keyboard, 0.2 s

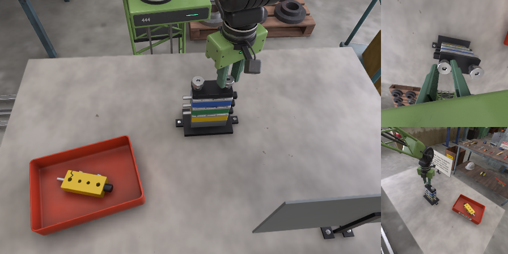R 100 472 420, 0 100 0, -87 0 -50, 27. Base. Camera 638, 3 85 53, 100 -3 0

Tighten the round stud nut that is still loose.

> e2 x6
